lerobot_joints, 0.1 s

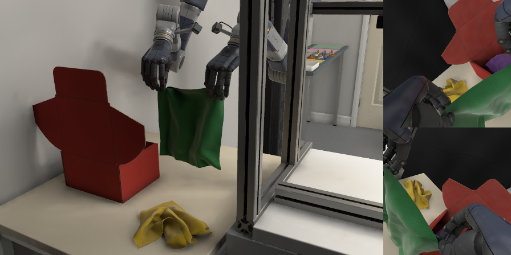R joints 27 29 -48 105 14 -82 14, 521 -102 271, 8 2 -100, 96 26 9, 0, tips 16 42 123, 21 56 125, 4 56 124, -13 53 122, -28 55 110. L joints -26 22 16 104 -1 -83 1, 522 79 269, 7 -11 -99, -98 17 -9, 0, tips 15 -43 122, 20 -56 125, 4 -57 124, -13 -54 122, -28 -56 109. Torso joints 742. Base. Camera 1452 559 549, -81 -49 -34, -51 86 -3
{"right_j1.pos": 26.7, "right_j2.pos": 28.6, "right_j3.pos": -47.5, "right_j4.pos": 104.8, "right_j5.pos": 14.1, "right_j6.pos": -81.7, "right_j7.pos": 13.5, "right_grip.pos": 0, "right_thumb_x.pos": 16.0, "right_thumb_y.pos": 42.2, "right_thumb_z.pos": 122.6, "right_index_x.pos": 21.2, "right_index_y.pos": 56.2, "right_index_z.pos": 124.5, "right_middle_x.pos": 4.1, "right_middle_y.pos": 55.6, "right_middle_z.pos": 124.1, "right_ring_x.pos": -12.6, "right_ring_y.pos": 52.8, "right_ring_z.pos": 121.6, "right_little_x.pos": -28.0, "right_little_y.pos": 54.9, "right_little_z.pos": 109.6, "left_j1.pos": -26.3, "left_j2.pos": 22.0, "left_j3.pos": 15.7, "left_j4.pos": 103.6, "left_j5.pos": -1.3, "left_j6.pos": -82.7, "left_j7.pos": 0.8, "left_grip.pos": 0, "left_thumb_x.pos": 15.3, "left_thumb_y.pos": -42.8, "left_thumb_z.pos": 121.9, "left_index_x.pos": 20.4, "left_index_y.pos": -56.5, "left_index_z.pos": 124.6, "left_middle_x.pos": 4.2, "left_middle_y.pos": -57.3, "left_middle_z.pos": 124.5, "left_ring_x.pos": -12.7, "left_ring_y.pos": -53.8, "left_ring_z.pos": 121.6, "left_little_x.pos": -27.7, "left_little_y.pos": -55.6, "left_little_z.pos": 109.5, "t1.pos": 742.0, "forward.pos": 0.0, "left.pos": 0.0, "turn_left.pos": 0.0}

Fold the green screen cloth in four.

{"right_j1.pos": 26.1, "right_j2.pos": 29.6, "right_j3.pos": -47.1, "right_j4.pos": 102.2, "right_j5.pos": 14.6, "right_j6.pos": -79.8, "right_j7.pos": 13.4, "right_grip.pos": 0, "right_thumb_x.pos": 16.1, "right_thumb_y.pos": 45.0, "right_thumb_z.pos": 121.7, "right_index_x.pos": 21.0, "right_index_y.pos": 53.6, "right_index_z.pos": 123.6, "right_middle_x.pos": 4.1, "right_middle_y.pos": 55.5, "right_middle_z.pos": 124.1, "right_ring_x.pos": -12.6, "right_ring_y.pos": 52.7, "right_ring_z.pos": 121.6, "right_little_x.pos": -27.9, "right_little_y.pos": 55.6, "right_little_z.pos": 109.7, "left_j1.pos": -25.7, "left_j2.pos": 23.1, "left_j3.pos": 15.8, "left_j4.pos": 101.0, "left_j5.pos": -1.3, "left_j6.pos": -81.1, "left_j7.pos": 0.2, "left_grip.pos": 0, "left_thumb_x.pos": 15.8, "left_thumb_y.pos": -44.3, "left_thumb_z.pos": 121.4, "left_index_x.pos": 20.3, "left_index_y.pos": -54.8, "left_index_z.pos": 124.0, "left_middle_x.pos": 4.2, "left_middle_y.pos": -57.5, "left_middle_z.pos": 124.5, "left_ring_x.pos": -12.7, "left_ring_y.pos": -54.6, "left_ring_z.pos": 121.7, "left_little_x.pos": -27.6, "left_little_y.pos": -56.5, "left_little_z.pos": 109.5, "t1.pos": 741.9, "forward.pos": -0.2, "left.pos": 0.0, "turn_left.pos": 0.0}
